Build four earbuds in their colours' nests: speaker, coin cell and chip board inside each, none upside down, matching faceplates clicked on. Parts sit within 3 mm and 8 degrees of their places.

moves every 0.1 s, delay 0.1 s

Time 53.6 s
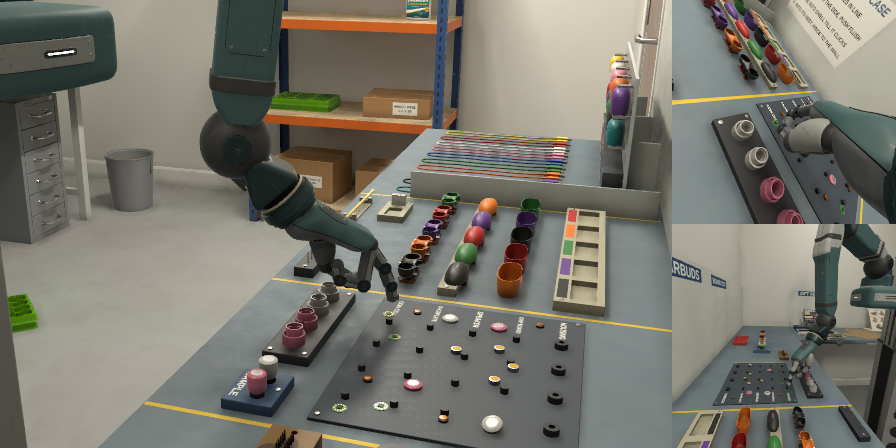C518 R503597469504600501599496516000t533578595i529610622m505540564e476458461

R507487478500506500500
R511492465500509500500
R513497456500512500500
R515499450500513500500
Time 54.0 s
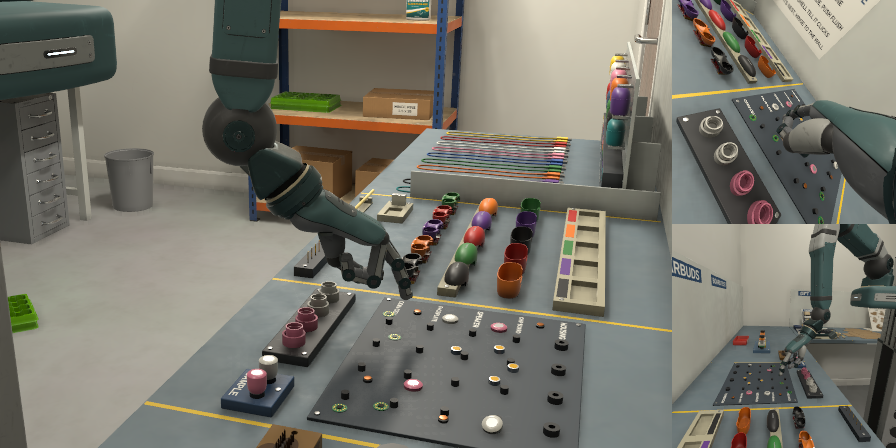C518 R506592458504600500600496506000t533578595i529610622m505540564e475453454

R516500448500513500500
R516500447499512500500
R516500447499512500500
R517499447500512500500
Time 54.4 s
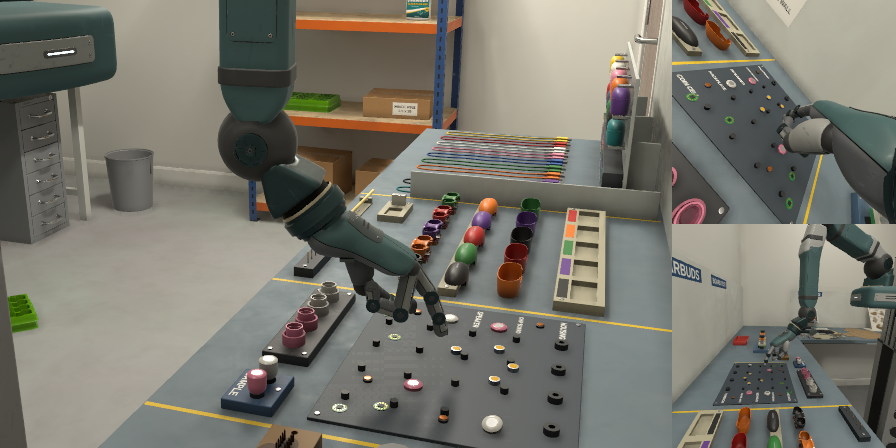C518 R513592437504600500599496488000t533578595i529610622m505540564e475453440

R516500450500511500500
R514503456499508500500
R511507465499506500500
R506510477500504500500
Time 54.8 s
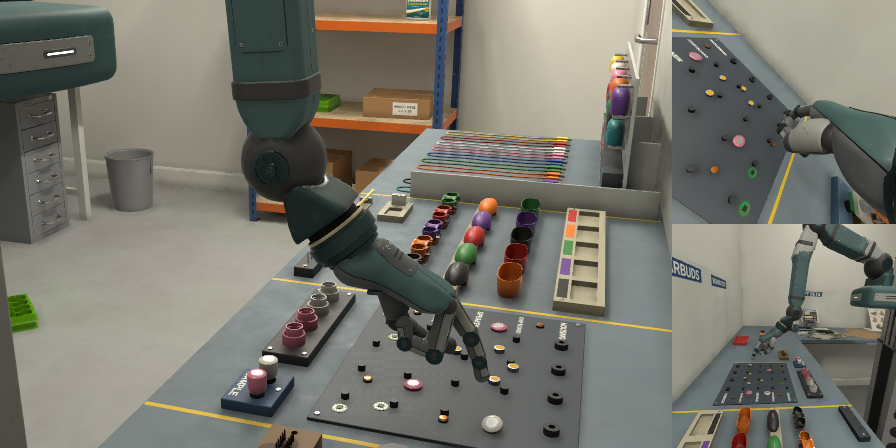C518 R519593418503600499596497474000t533578595i529610622m505540564e473454428

R502512488
R501508495500501499500
hold
hold
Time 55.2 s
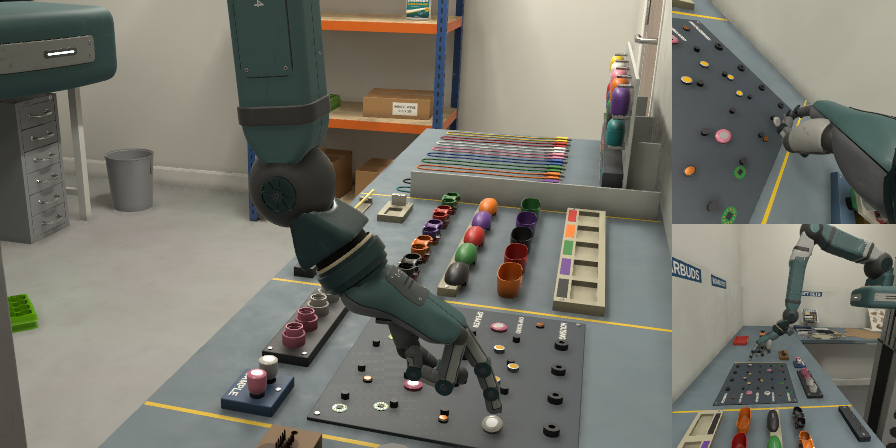C518 R521597414503600499595497470000t533578595i529610622m505540564e474459424

hold
R506504508500497500500
R512508515500496500500
R510509512500497500500
R504507505
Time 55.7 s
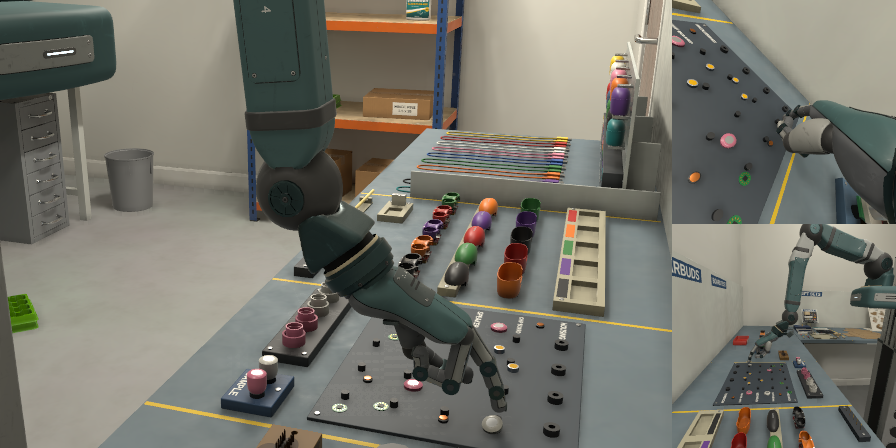C518 R523599417504600499596496473000t533578595i529610622m505540564e475461426

R499503500
R496501498
R496501498500501500500
R496500498
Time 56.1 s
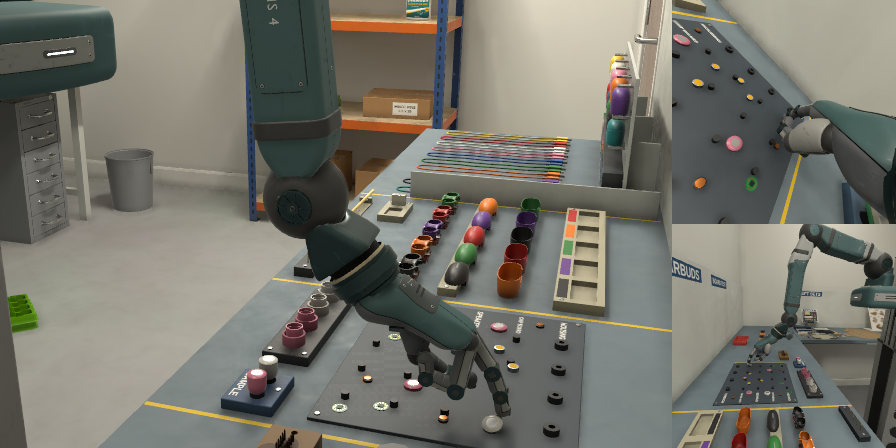C518 R523601417503600499596496474000t533578595i529610622m505540564e476463426

R496500498
R497499498
R498495498
R498491498500501500500
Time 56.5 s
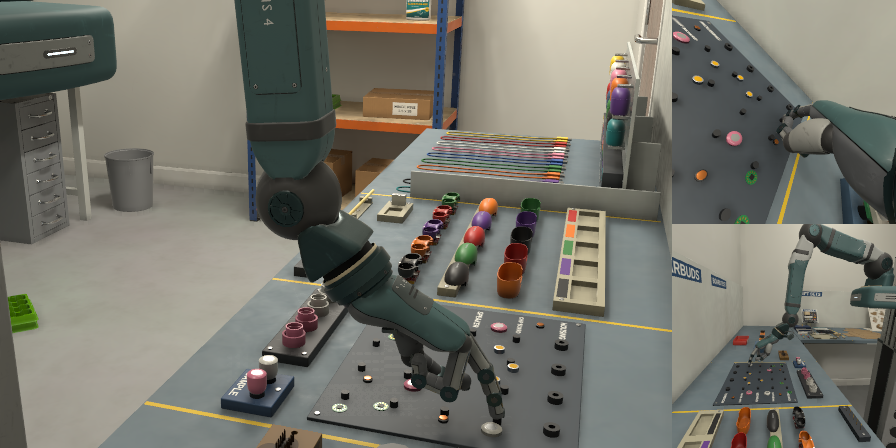C518 R522601417503600499596496473000t533578595i529610621m505540564e476463426

R494493493500502500500
R490498488500503500500
R492500490
R496500496500501500500
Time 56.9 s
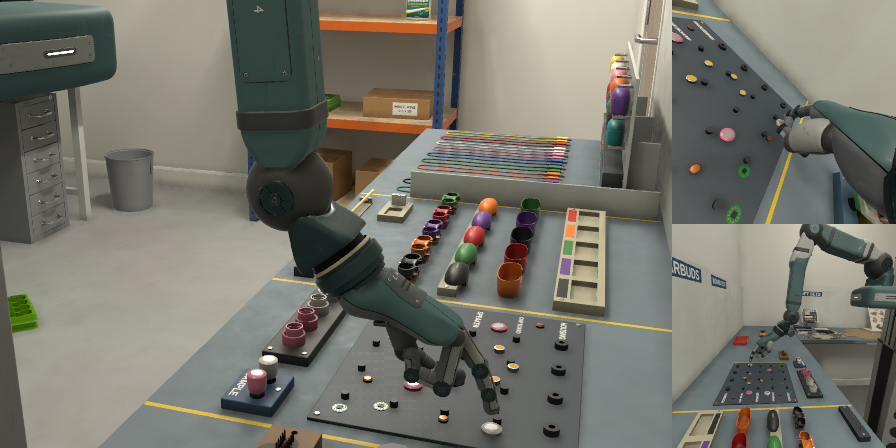C518 R520598414504600499595496471000t533578595i529610621m505540564e474460424

hold
hold
R496500501
R491500503
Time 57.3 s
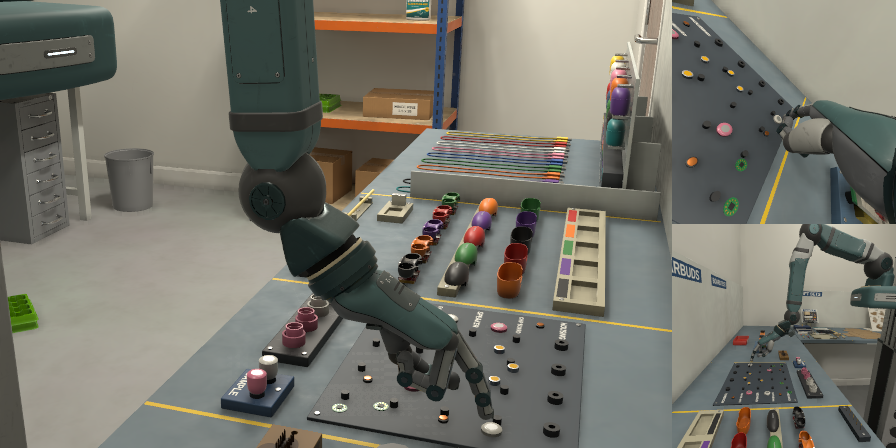C518 R518598413504600499595496470000t533578595i529610621m505540564e474460423

R484500507
R477500510
R470500513500499500500
R466500515
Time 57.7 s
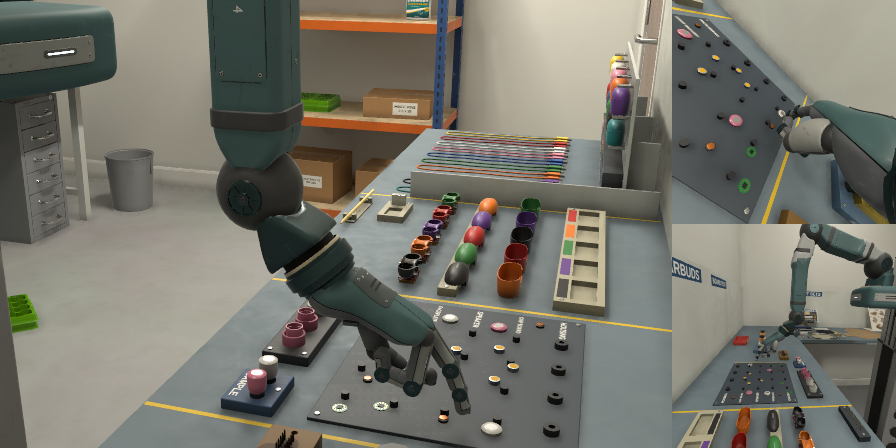C518 R512598416504600499595496470000t533578595i529610621m505540564e474459424

R467501514500499500500
R473501512500499500500
R480501509500499501500
R486500506
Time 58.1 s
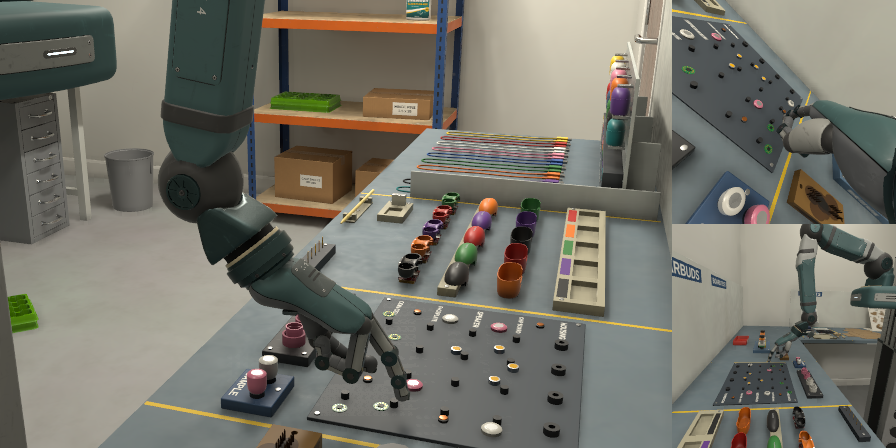C518 R499598421504600499596496471000t533578595i529610621m505540564e474459425

R492500503
hold
hold
hold
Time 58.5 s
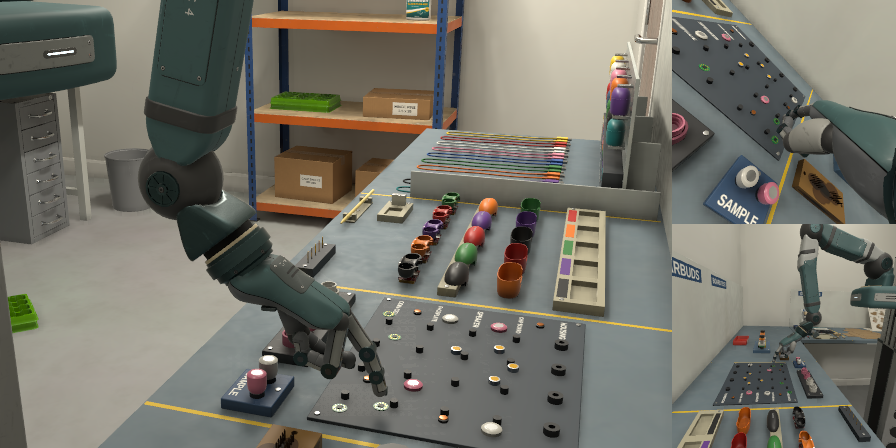C518 R495598423503600499596497472000t533578595i529610621m505540564e474459425

R502505503500499500500
R503511505500498500500
R502511504
R500508502
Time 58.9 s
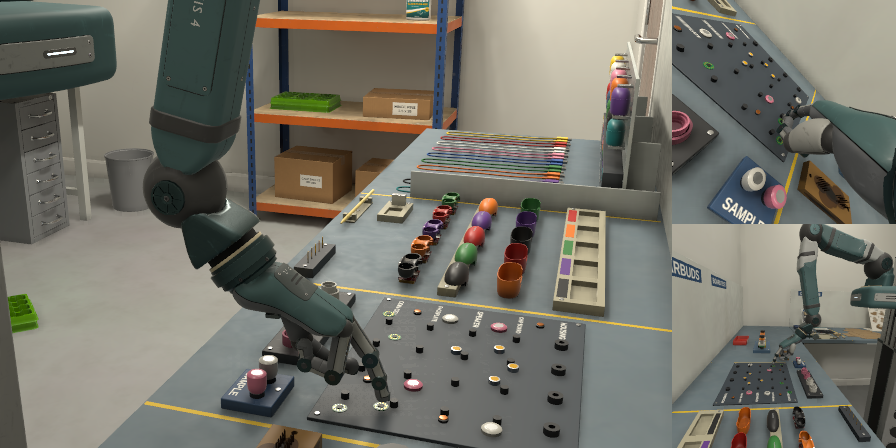C518 R496601424503600499596497473000t533578595i529610621m505540564e475461426

R499504499
R498502496500501500500
R498502494500502500500
R498501494i499499500
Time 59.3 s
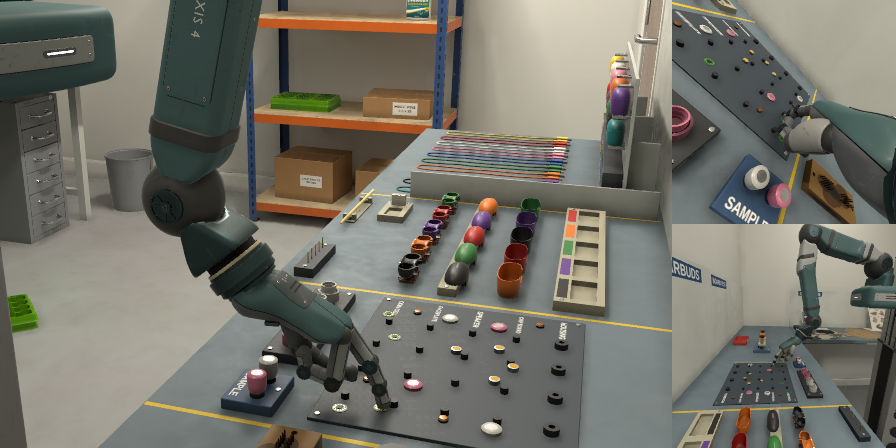C518 R496603424504600499596496473000t533578595i529611621m505540564e476464426

R498498496500501501500
R499494498i499497501
R498490497500501501500
R498486495500502500500i500499500
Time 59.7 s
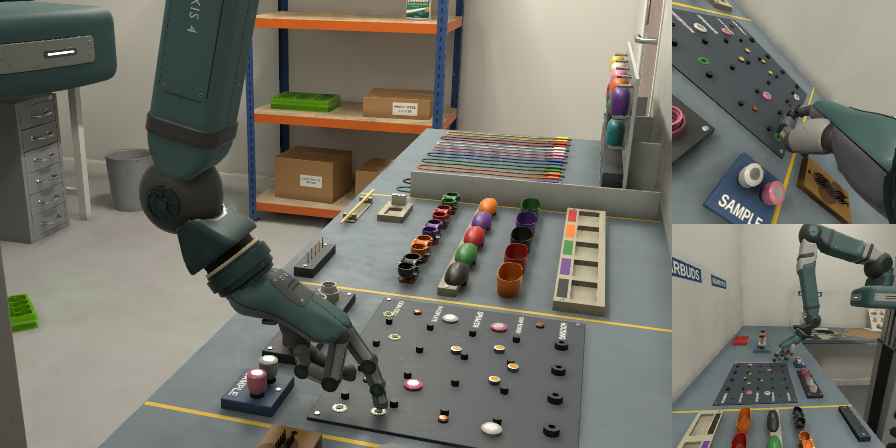C518 R495601422504600499596496471000t533578595i528609621m505540564e475463424

R499476496i500501500
R499470498
R499479499
R499492500
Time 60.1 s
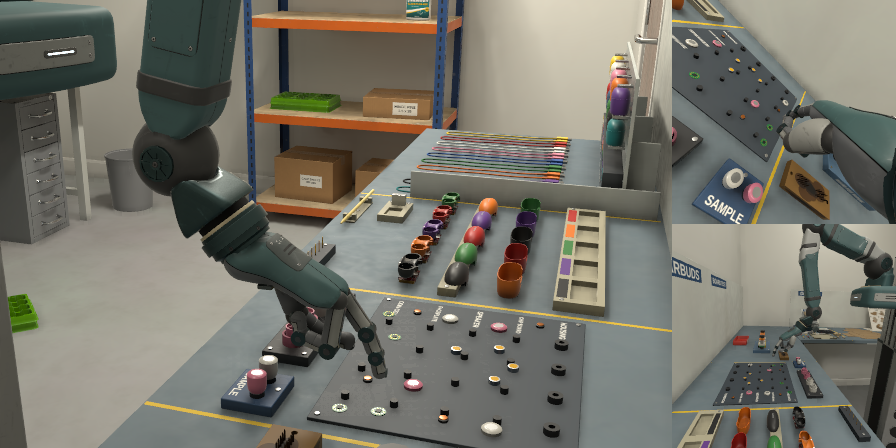C518 R494591421504600499595496470000t533578595i529610621m505540564e472453424

hold
hold
R500500500
Rt499494507i498499500m500500501
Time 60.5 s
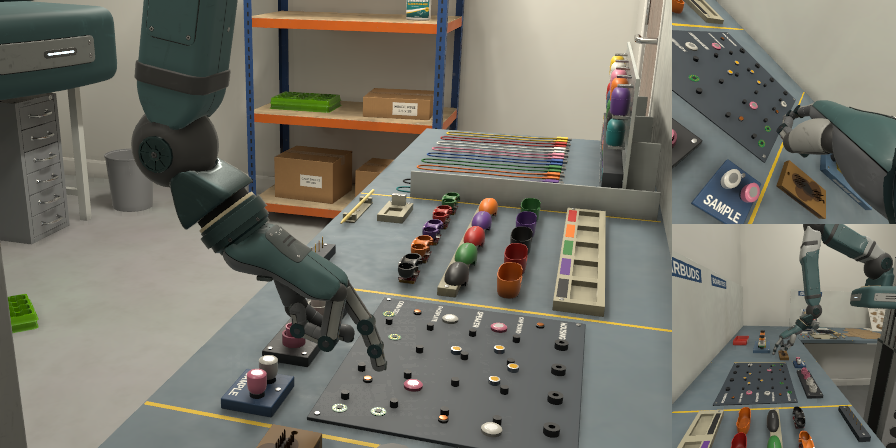C518 R494590421504600499595496470000t533578595i529610622m505540564e471451425

Rt497473523i494498502m500501503
Rt490439531i490497502m501501506
Rt487425521i491496502m501502508
Rt486440506i493497501m501502507
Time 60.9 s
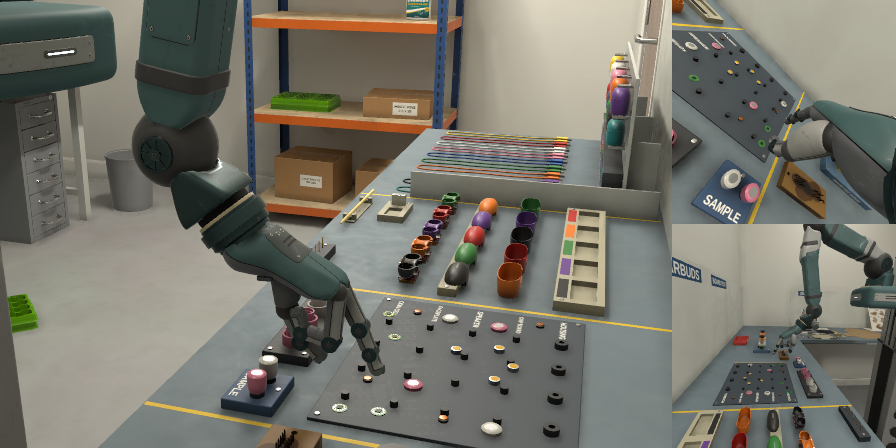C518 R494590421504600499595496470023t528537624i520608623m506541568e471451425

Rt490464496
Rm500501502
hold
hold
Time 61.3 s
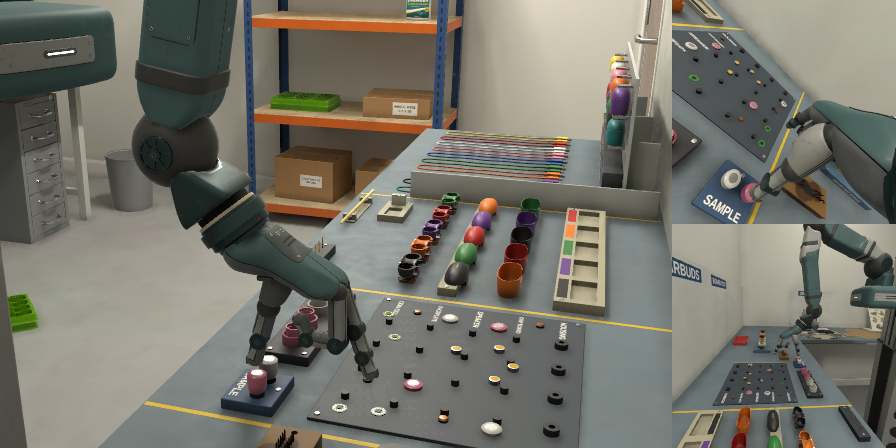C518 R494590421504600499595496470070t515489623i516605624m506543574e471451425

R502500503500499500500
R505500508500497500500t500510501i500495501
R507500513500496500500t500516500i499488501
R510500517500495500500t500515499i500488501
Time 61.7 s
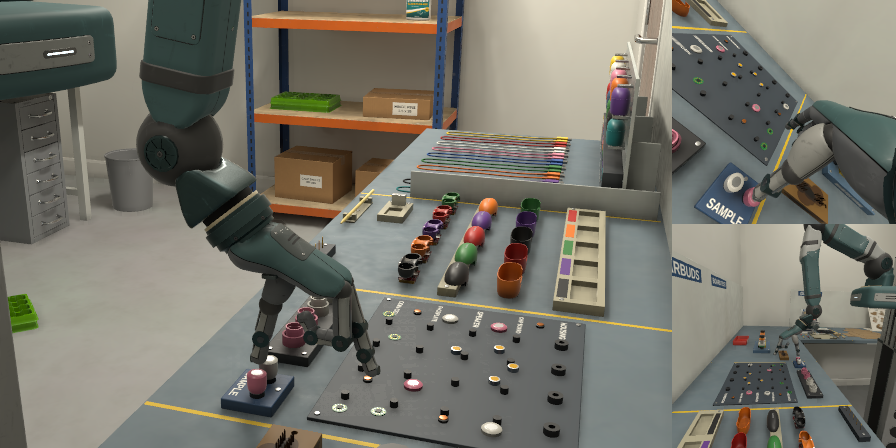C518 R496590423504600499596496472063t515494624i515600626m506543574e471451426

R513500523499492501500t500511493i500492498
R516500530499489501500t500512486i500491489
R518499534498487501500t501510485i501488482
R519499534497487501500t501511489i501490485
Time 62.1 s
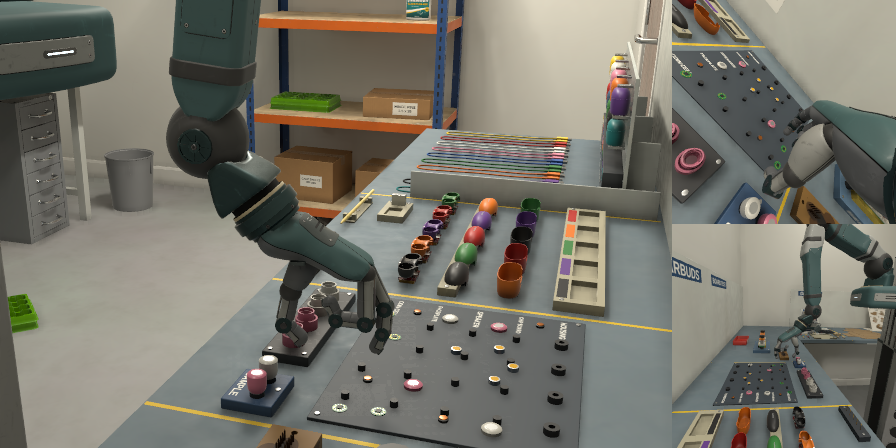C518 R502590433503600498599497485036t516512614i515584619m506543574e473451433

R519500534497487501500t501511495i501491492
R519500535497486501500t501511498i501490498
R519500535497486501500t501510500i501488500
R519500535497487500500t500498499i500500499
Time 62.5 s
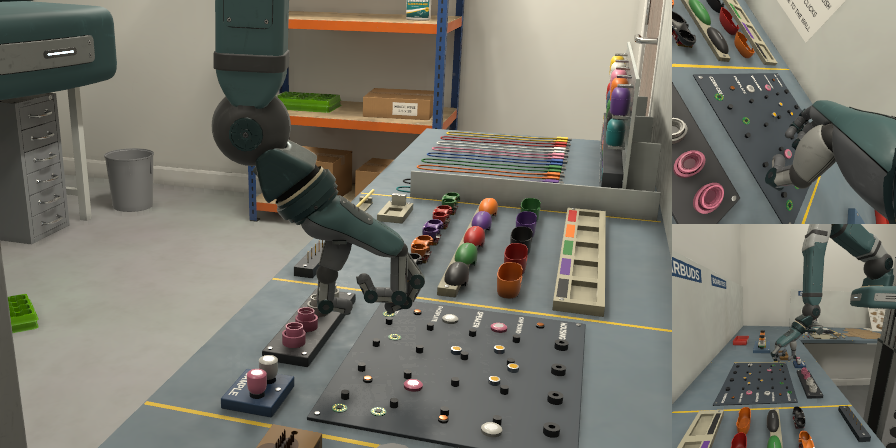C518 R510590447502600493600499506016t517525606i517570608m506543574e474450444

R519500536497487500500t500496500i501497500
R519499538497487500500t500499500i500496500
R519499538497487500500i500496500
R519500536497488500500t500504500i500497500
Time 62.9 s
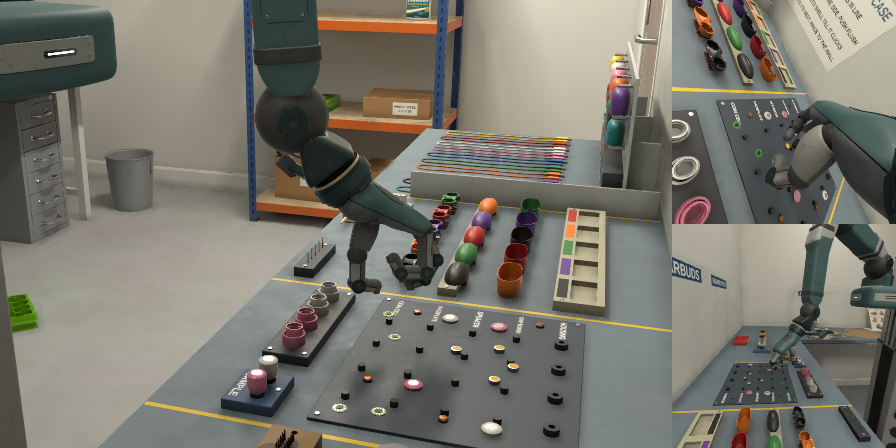C518 R518590462503599489597500525014t517525607i517565608m506543574e474451454

R517500532498491499500t500505500
R514500527500494499500t500501499
R510501521500496500500t500502499i500496499m500500498
R507503515500497500500t500499500i500499500m500501500
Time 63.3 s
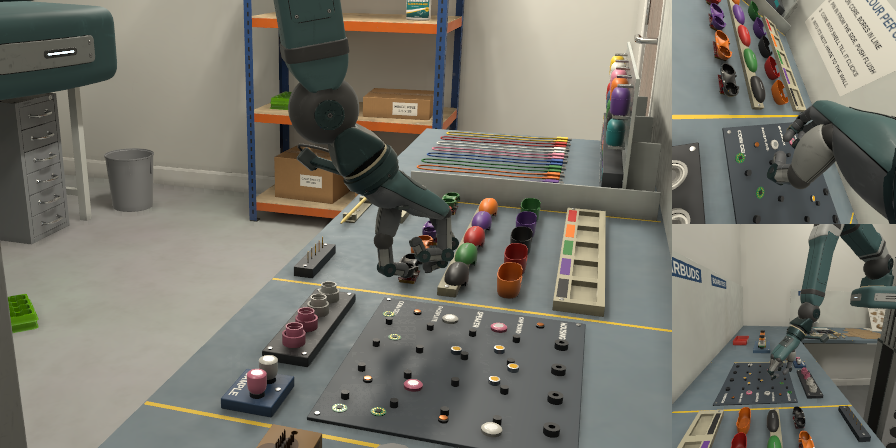C518 R525590474505599487593500536010t517529606i518563608m506543574e474453462

R503508508t500502499i500498499m500500499
R501512503t501501500i500502500m500500501
R500516501
R500518500t500500501
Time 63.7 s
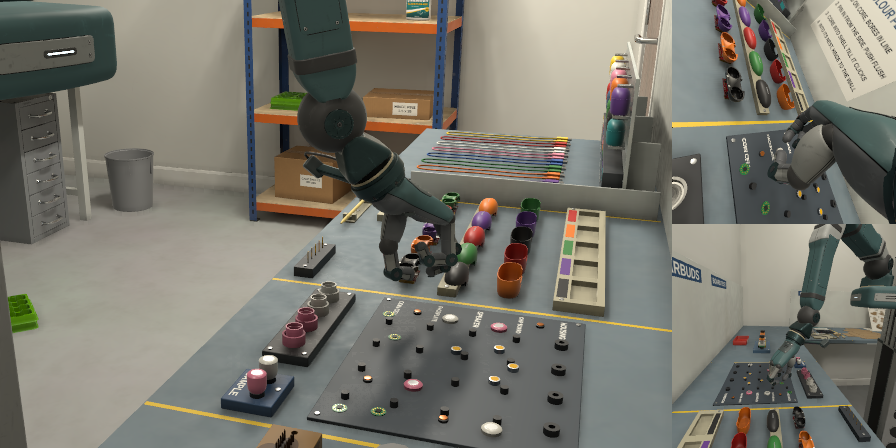C518 R527594477505599487592500538008t518530606i518563607m506543573e475456464

R499516500
R500511500
R499506500
hold
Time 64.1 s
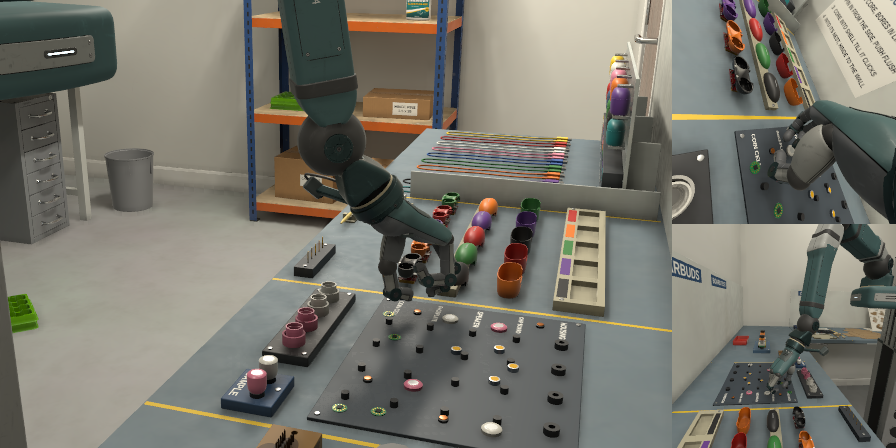C518 R527600477505599487592500538008t517530606i518564607m506543574e477462465

hold
hold
R500506499
R500511499
R500511500
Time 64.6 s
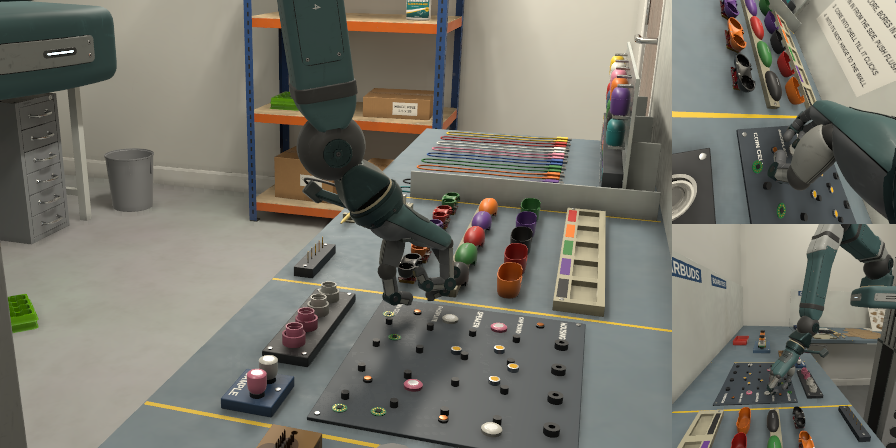C518 R526602477505599487592500538008t517530606i518564607m506543574e477463465

R500507500
R500504500
R500501500
hold
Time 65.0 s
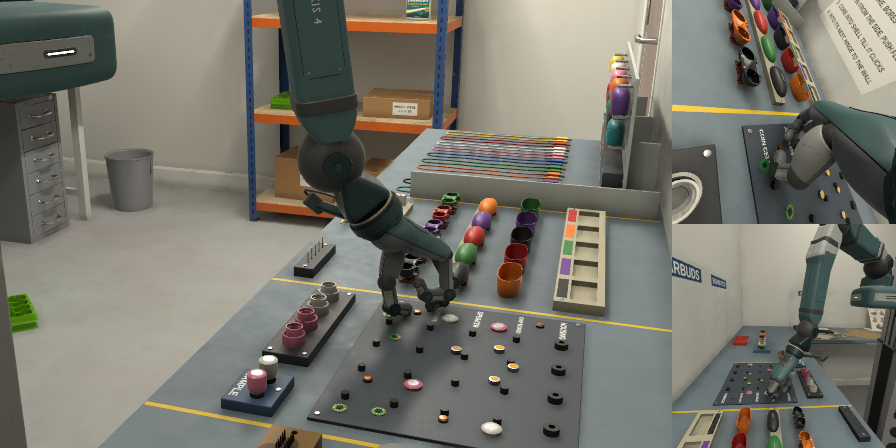C518 R527605477505599487592500538008t517530606i518564607m506543574e478467465

Rt500505500i500496501
hold
Ri500495500
Rt500502500i501495500
Ri501495500
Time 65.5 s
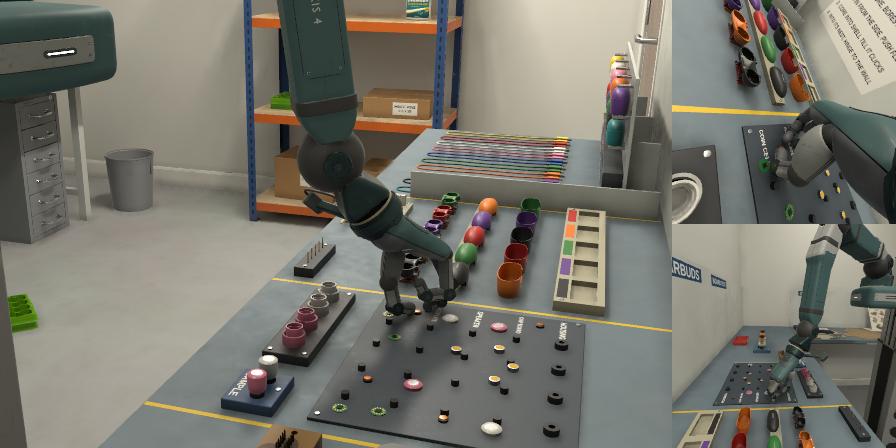C518 R527605477505599487592500538002t518534607i518560608m506543574e478467465

Rt500501500i501495500
Rt500502500i500495500
Rt500499499i500499499
Rt500502498i500498498m500500498
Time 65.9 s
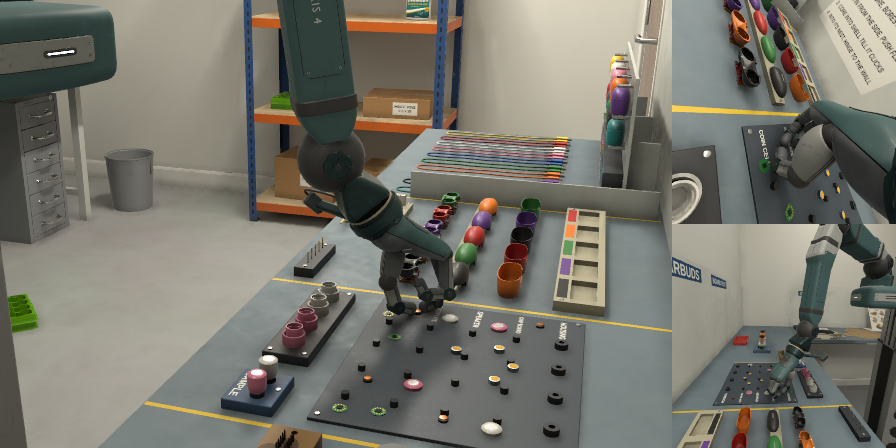C518 R527605477506599487592500538000t517535607i519555609m506543574e478467465

Rt501502498m500500497
Rt501503499i501497499m500500497
Rm500500497
Rm500500497
